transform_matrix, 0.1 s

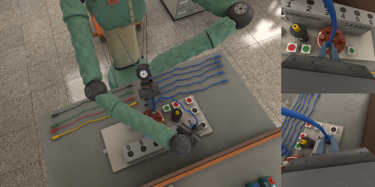R 927 106 1005, -32 63 -70, 89 46 0, 16. L 745 -43 987, 71 -6 -70, -8 -100 0, 13. Base. Camera 1082 -183 1952, -42 10 -90, 35 93 -6
right matrix: -0.324 0.889 -0.323 0.927 0.623 0.457 0.634 0.106 0.712 0.004 -0.702 1.005; gripper: 0.016
left matrix: 0.701 -0.080 0.709 0.745 -0.056 -0.997 -0.058 -0.043 0.711 0.001 -0.703 0.987; gripper: 0.013
base: 0.000 0.000 0.000

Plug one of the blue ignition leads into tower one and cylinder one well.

right matrix: -0.321 0.888 -0.328 0.926 0.625 0.459 0.631 0.106 0.712 -0.003 -0.703 1.004; gripper: 0.000
left matrix: 0.703 -0.080 0.706 0.745 -0.055 -0.997 -0.058 -0.043 0.709 0.001 -0.705 0.984; gripper: 0.000
